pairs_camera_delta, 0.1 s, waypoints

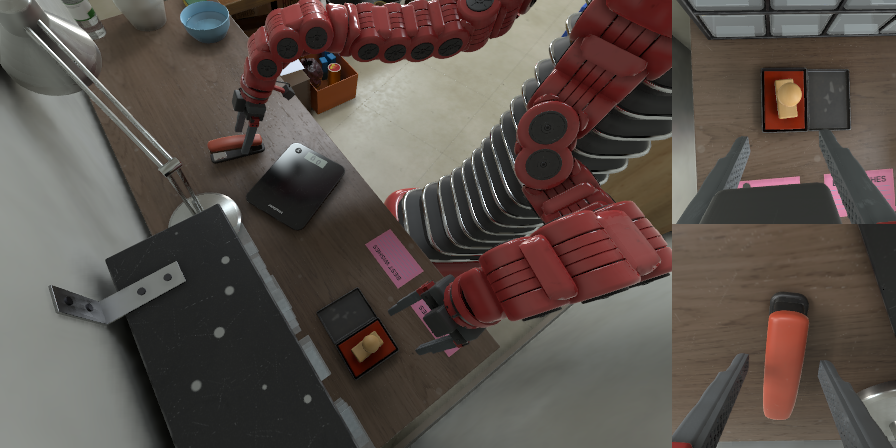R -242 -220 826, -42 51 75, 34 85 -40, 64. L 122 175 535, -34 49 80, -57 -79 24, 64. Camera 706, 4 -44 -90

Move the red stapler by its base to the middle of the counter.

R: position x=+46 y=-38 z=-41 rotation rx=+0.1 ry=+0.3 rz=-0.1 | L: position x=+0 y=-1 z=+0 rotation rx=-0.1 ry=-0.1 rz=-0.1
